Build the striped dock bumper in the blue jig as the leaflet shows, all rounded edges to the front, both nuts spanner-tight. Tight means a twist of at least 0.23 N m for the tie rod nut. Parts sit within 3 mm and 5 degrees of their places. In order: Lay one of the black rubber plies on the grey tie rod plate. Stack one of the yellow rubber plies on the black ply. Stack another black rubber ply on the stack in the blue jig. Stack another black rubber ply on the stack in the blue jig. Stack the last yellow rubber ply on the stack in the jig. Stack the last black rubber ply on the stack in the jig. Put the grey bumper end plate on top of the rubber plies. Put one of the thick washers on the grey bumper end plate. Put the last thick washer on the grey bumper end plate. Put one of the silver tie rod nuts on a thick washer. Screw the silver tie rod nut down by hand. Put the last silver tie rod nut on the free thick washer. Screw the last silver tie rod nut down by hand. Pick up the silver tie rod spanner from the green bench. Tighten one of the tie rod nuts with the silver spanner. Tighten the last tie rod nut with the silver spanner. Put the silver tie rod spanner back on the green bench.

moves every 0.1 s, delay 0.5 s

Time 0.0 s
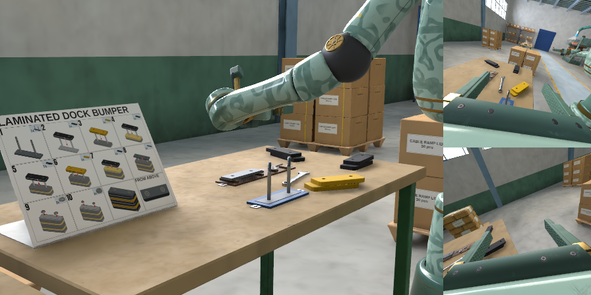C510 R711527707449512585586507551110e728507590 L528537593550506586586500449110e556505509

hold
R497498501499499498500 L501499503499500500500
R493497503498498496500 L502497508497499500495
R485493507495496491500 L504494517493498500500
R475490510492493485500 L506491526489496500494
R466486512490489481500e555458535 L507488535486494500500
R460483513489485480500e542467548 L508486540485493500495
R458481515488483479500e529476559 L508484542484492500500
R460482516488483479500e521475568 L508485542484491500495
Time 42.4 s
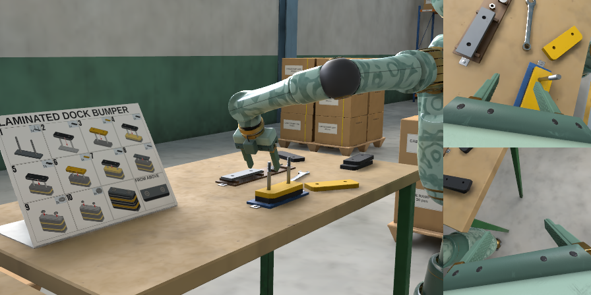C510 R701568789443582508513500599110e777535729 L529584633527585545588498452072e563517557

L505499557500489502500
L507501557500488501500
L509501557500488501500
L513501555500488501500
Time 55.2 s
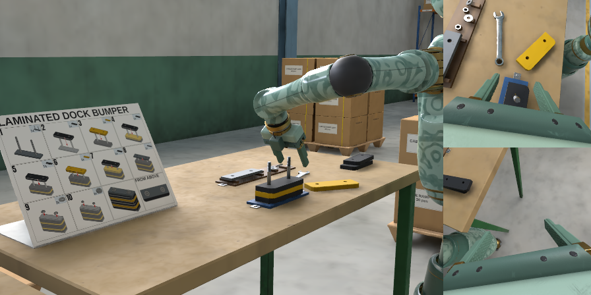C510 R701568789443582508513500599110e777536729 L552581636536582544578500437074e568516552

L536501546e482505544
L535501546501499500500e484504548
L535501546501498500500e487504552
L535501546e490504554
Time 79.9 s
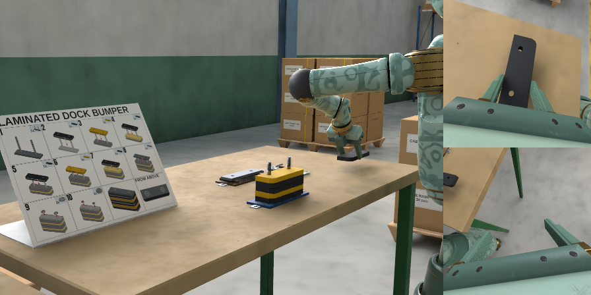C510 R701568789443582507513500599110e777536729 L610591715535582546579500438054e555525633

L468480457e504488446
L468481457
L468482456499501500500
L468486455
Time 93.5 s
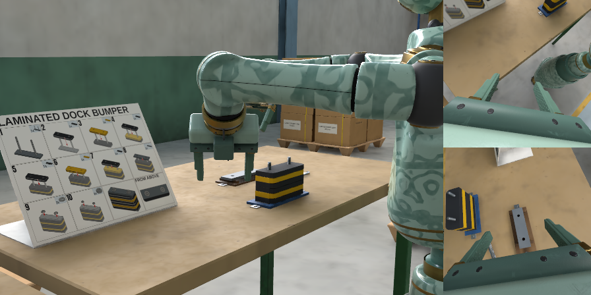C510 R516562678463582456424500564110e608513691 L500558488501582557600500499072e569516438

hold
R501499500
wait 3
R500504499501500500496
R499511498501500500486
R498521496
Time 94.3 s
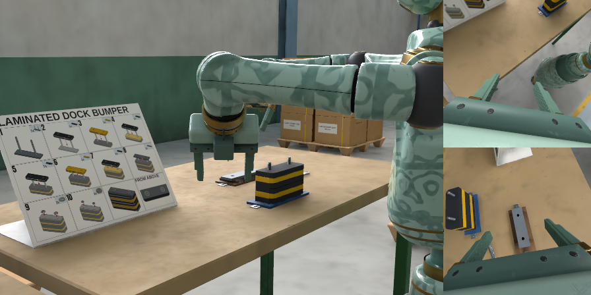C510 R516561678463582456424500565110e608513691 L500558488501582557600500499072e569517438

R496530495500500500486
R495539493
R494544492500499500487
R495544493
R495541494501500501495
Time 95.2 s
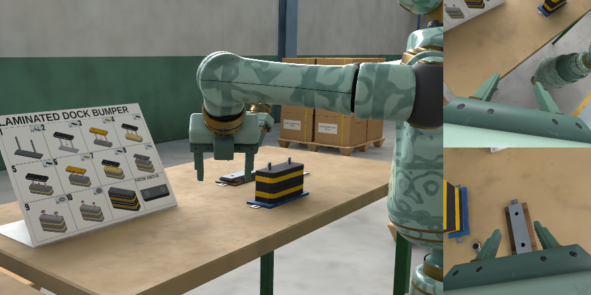C510 R514582675464582456423500564069e605522688 L500558488501582557600500499072e569517438

R501505500
hold
hold
hold
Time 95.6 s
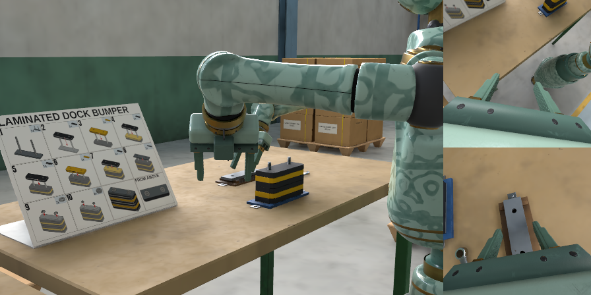C510 R512595673464582456423500564064e601530685 L500558488501582557600500499072e569517438

R500499500500500500460
R500499500500500500460
R500499500500500500460
R500500499500500500490
R500496499500500500490
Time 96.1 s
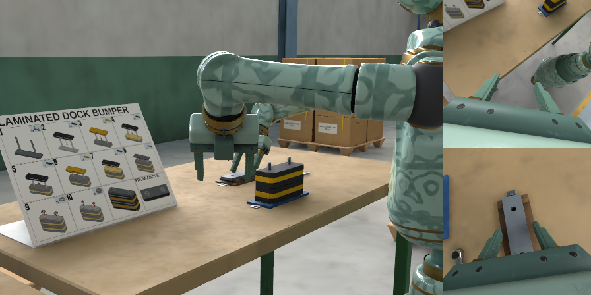C510 R512597673464582456423500564064e601532684 L500558488501582557600500499072e569517438

R500490499500500500490
R502479495
R507470486
R512465475
R516463465
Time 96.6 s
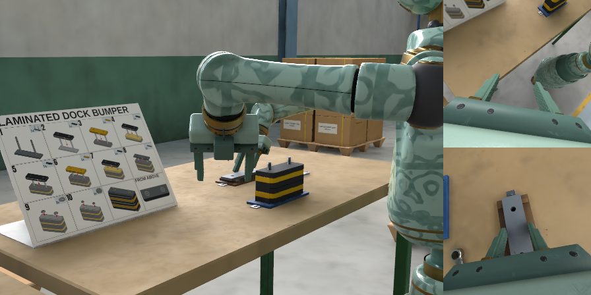C510 R512597673464582456423500564044e601532684 L500558488501582557600500499072e569517438

R518463459
R519465456
R519469454e511481506
R520474452e506483503
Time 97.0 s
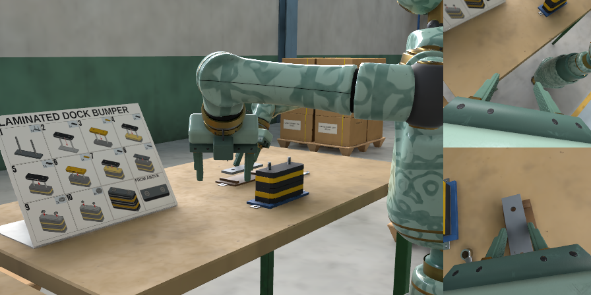C510 R513590670464582457423500564044e604527687 L500558488501582557600500499072e569517438

R521481450499499500500e502487501
R522488449
R522494450
R521497453
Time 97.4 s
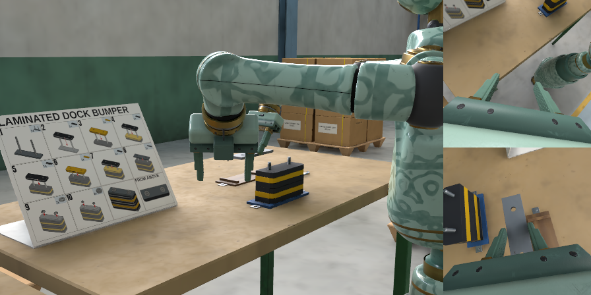C510 R521575654463583457423499564044e611519692 L500558488501582557600500499072e569517438

R517502463
R510506478
R505506491
R502502497
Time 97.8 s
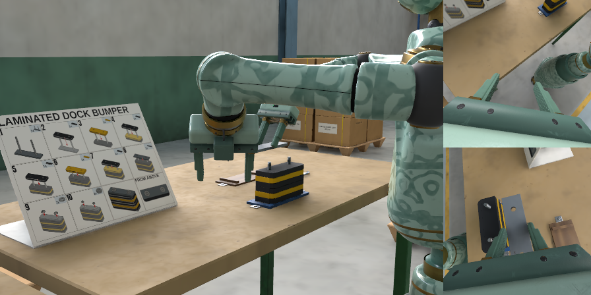C510 R530568633463582457423499564044e613513693 L500558488501582557600500499072e569517438

R501500499
hold
hold
hold
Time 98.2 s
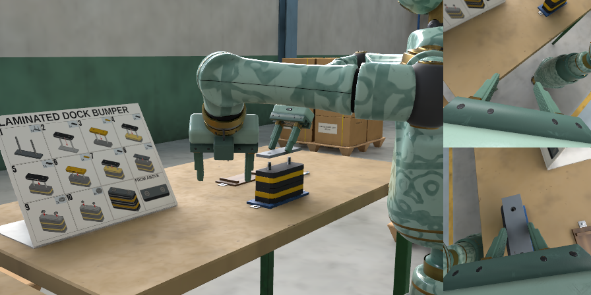C510 R537569618464583457423499564044e609513691 L500558488501582557600500499072e569517438

hold
R500500499499500501500
R499502498
R499502498499501500500
R499501499
R500500499500500500500
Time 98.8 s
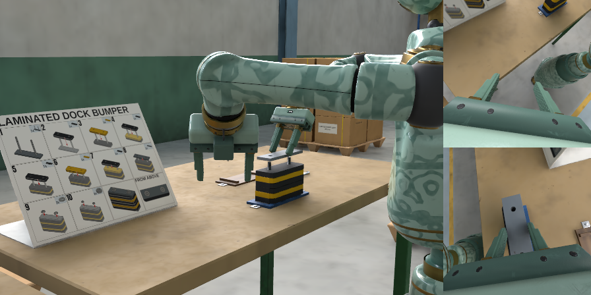C510 R537570617464582456423500564044e609514691 L500558488501582557600500499072e569517438

R501501500
R501501500
R501502500
R501502500
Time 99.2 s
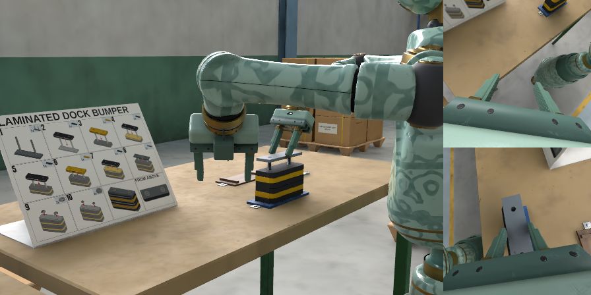C510 R536571616463582456423500564044e608515691 L500558488501582557600500499072e569517438

hold
hold
hold
R501503500
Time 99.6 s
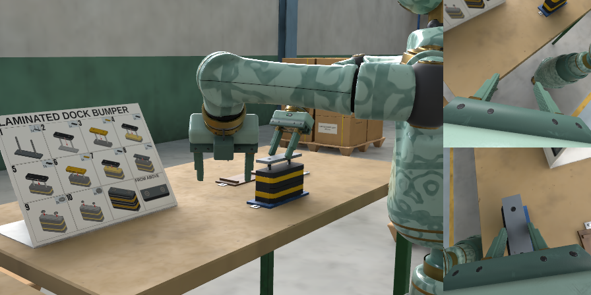C510 R536572616463582456423500564044e608515690 L500558488501582557600500499072e569517438

R501508500
R501509500
R501506500
R501503500
hold
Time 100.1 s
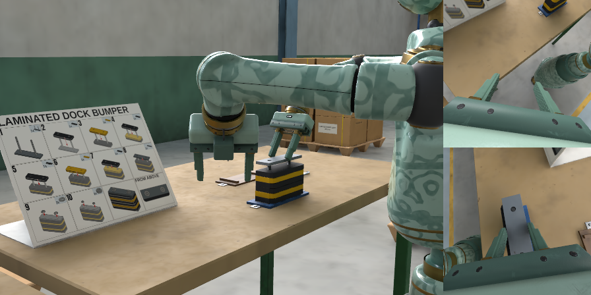C510 R536573616463582456423500564044e608516690 L500558488501582557600500499072e569517438

hold
R500500500500500500514
hold
hold
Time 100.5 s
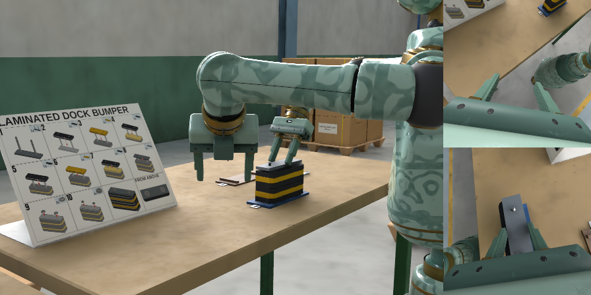C510 R536577616463582456423500564044e608518690 L500558488501582557600500499072e569517438

hold
R501498500
R501493500
R501486501500501500500
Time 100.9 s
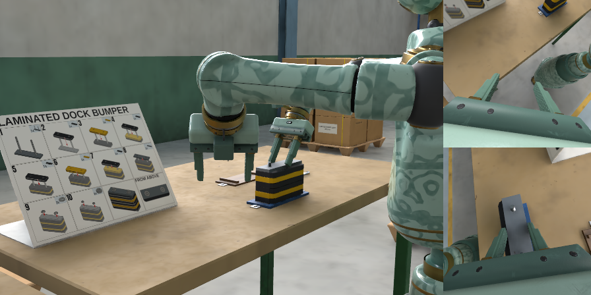C510 R536577616463582456423500564045e607518690 L500558488501582557600500499072e569517438

R501478510501505498500
R502475522502511495500
R503483538503521493500e516480507
R504495552504529491500
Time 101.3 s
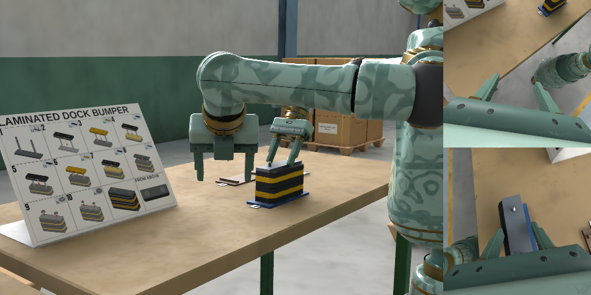C510 R536577616463582456423500564058e608518690 L500558488501582557600500499072e569517438

R505501559505532492500
R505504560505533494500
R505507560504534496500
R505510560504535498495
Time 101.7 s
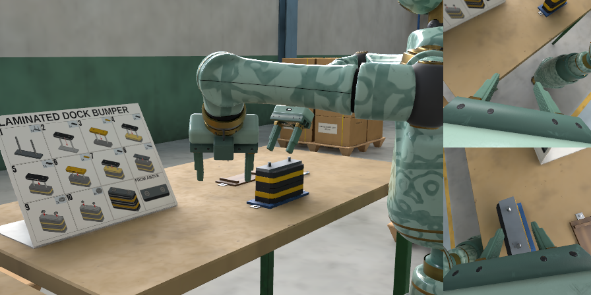C510 R537568623462584462431502573058e610513691 L500558488501582557600500499072e569517438

R505513559505534500500
R505516558505533502495e514504504
R505518557504532505500e512507503
R506520557504532507496e512510503
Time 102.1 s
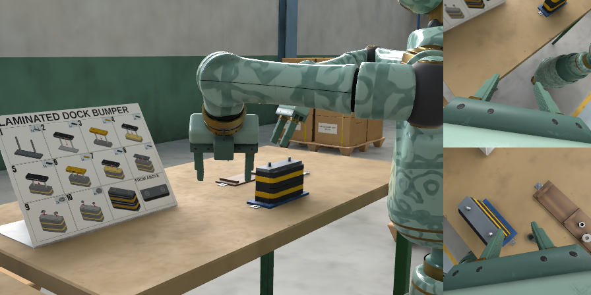C510 R538569648459590486473502596058e619509695 L500558488501582557600500499072e569516438

R506520553504529508500
R505518547503526508500
R503512533503518507500
R502508521502511505500
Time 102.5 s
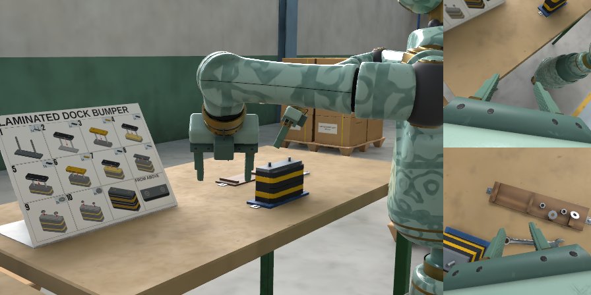C510 R540574673457589512522498598049e626510697 L500558488501582557600500499072e569516438

R501504510501506502500
R501501503
hold
hold
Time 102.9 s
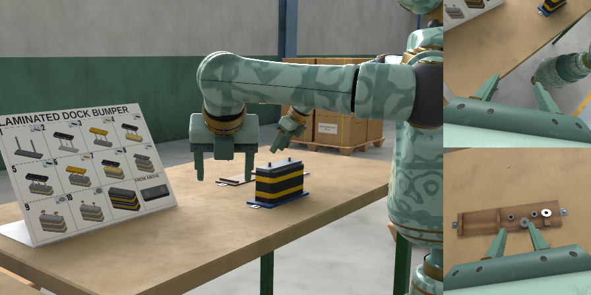C510 R541582694456584533559499581045e631515699 L500558488501582557600500499072e569517438

R499504501
R498510502
R496518503
R494523504
R494523504
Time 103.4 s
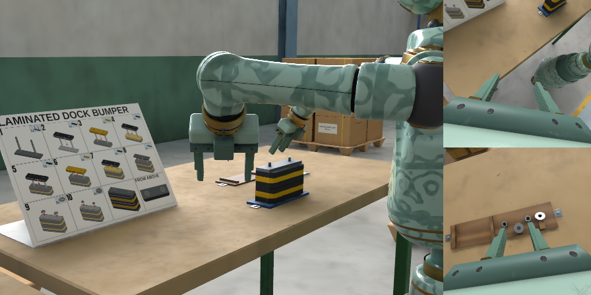C510 R541584698457582537565500576045e631517699 L500558488501582557600500499072e569517438

R496519504500500501500
R498514502
R500508501
R500503500
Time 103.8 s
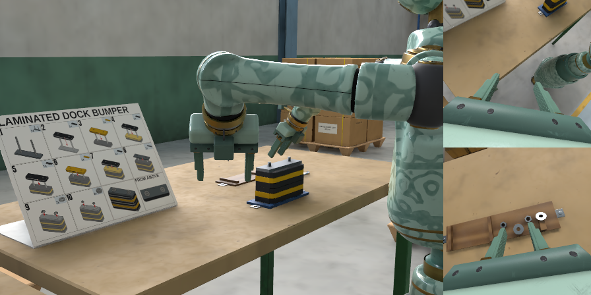C510 R540588698457582537565500576045e630519698 L500558488501582557600500499072e569517438

hold
hold
hold
R501499500500500500460
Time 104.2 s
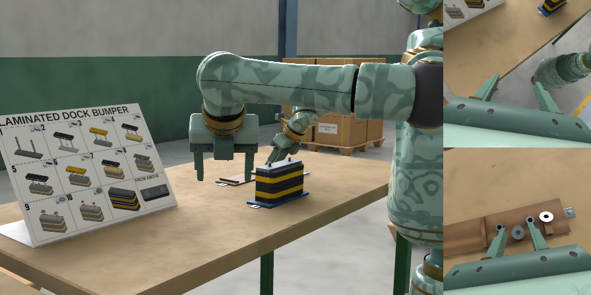C510 R538597700456582537565500576045e627523697 L500558488501582557600500499072e569517438

R501499500500500500460
R500500500500500500460
R500500500
R500496500
R500490500
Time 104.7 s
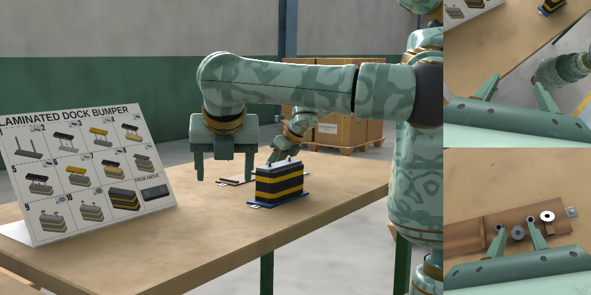C510 R538598700456582537565500576045e627524697 L500558488501582557600500499072e569517438

R499484492500497499500e500489501
R497480478499493498500e499485501
R495480463499489497500
R494483451498485497500
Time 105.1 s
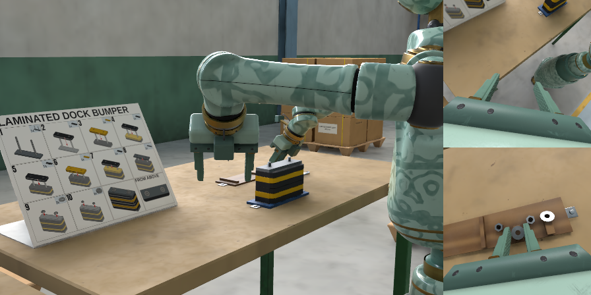C510 R538597700456582537565500576027e627524697 L500558488501582557600500499072e569517438

R493486445498482497500
R492486444498481497500
R493486444498482497500e482491495
R493486444498482499500e478490492
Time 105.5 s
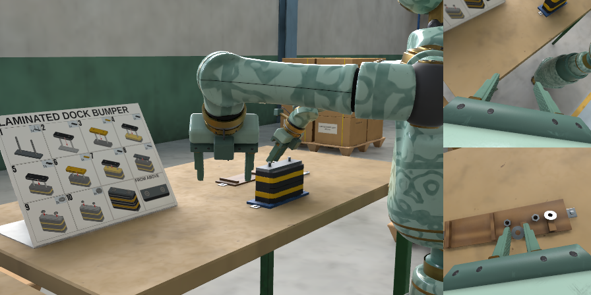C510 R537590694455583533559500580027e627520697 L500558488501582557600500499072e569517438

R493486443499481500500
R493486443499481500500
R492485444499481501500
R492485444499481501500
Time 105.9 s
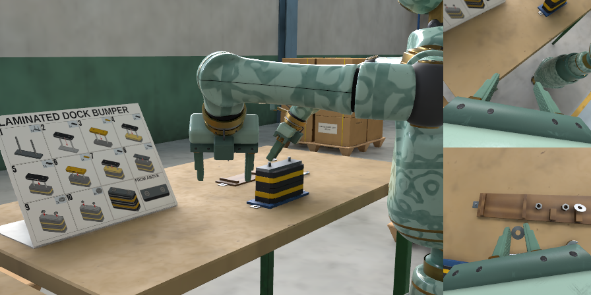C510 R535584671452585520537499593027e622517696 L500558488501582557600500499072e569517438

R492485444499481502500
R493485443499482503500e474494484
R494486446499483504500e475494483
R494488450499484504500e477496483
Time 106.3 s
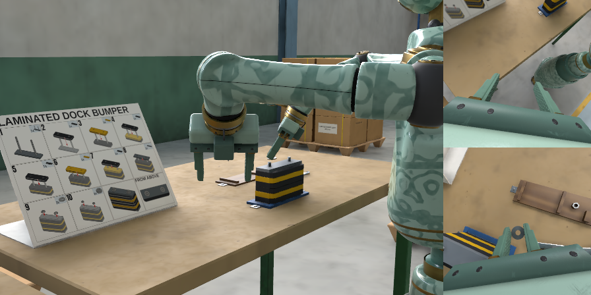C510 R532578646449586505510500600027e612513692 L500558488501582557600500499072e569516438

R495493461499487503500
R497501476499492502500
R499505489499496502500
hold
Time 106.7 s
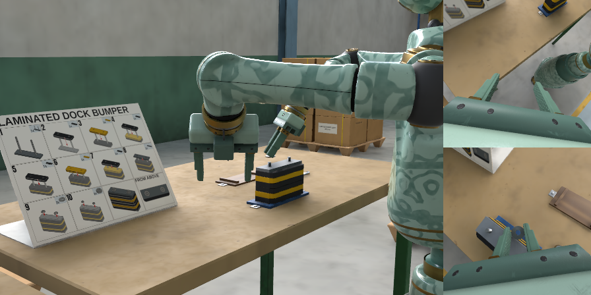C510 R529572622447584490482500598027e601511686 L500558488501582557600500499072e569516438

R501500500500500500500
hold
hold
R501501500
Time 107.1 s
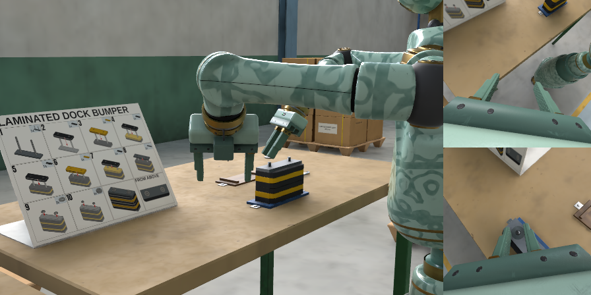C510 R527571607446582481467500594027e593511680 L500558488501582557600500499072e569516438

R501503500
R500503499
R500502500
R500502500
R501503500
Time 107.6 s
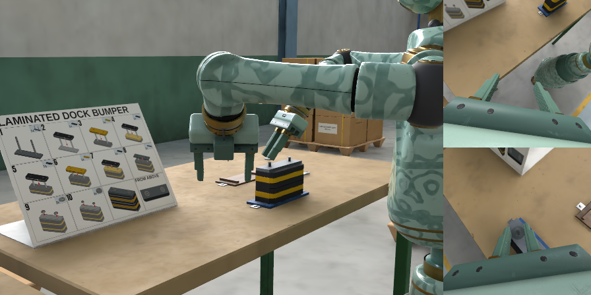C510 R527571607446582481466500594027e593512679 L500558488501582557600500499072e569516438

R501504500
R501505500
R500505500
R500505500
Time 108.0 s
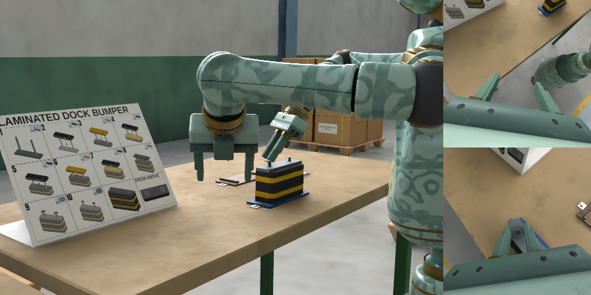C510 R527572607446582481466500594027e593512679 L500558488501582557600500499072e569516438

hold
R501501500
hold
hold
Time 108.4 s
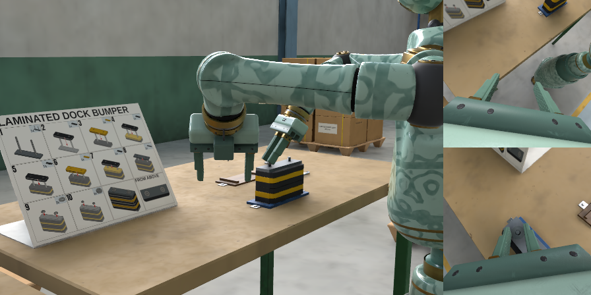C510 R527574607446582481466500594027e593514679 L500558488501582557600500499072e569516438

hold
R500500501500500500515
hold
hold
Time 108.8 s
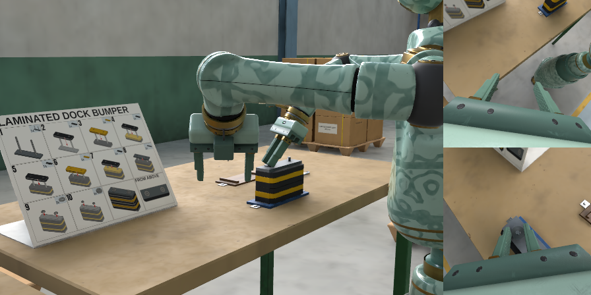C510 R527576607446582481466500594027e592515679 L500558488501582557600500499072e569516438

hold
R501496499
R501490499
R501485505500501499500
R503483516499503498500
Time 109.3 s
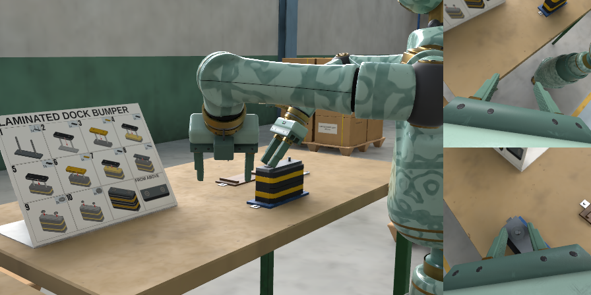C510 R527576607446582481466500594042e592515679 L500558488501582557600500499072e569516438

R507488530498505496500
R510499543497507495500e530496522
R511508550497508494500e533500522
R510510551497508494500e534503520
R510510551497509494497e533503517
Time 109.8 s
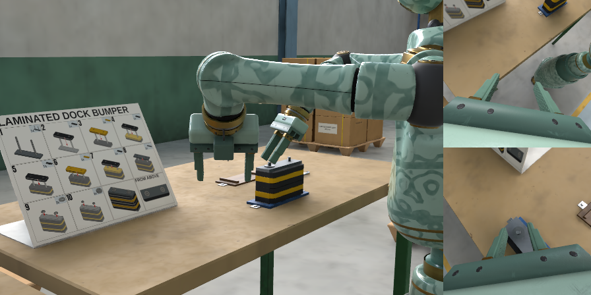C510 R528572608446582481467500594042e593513680 L500558488501582557600500499072e569516438

R511510552497509493497
R511510552498509493500
R511510552498509494500
R511510551498509494500
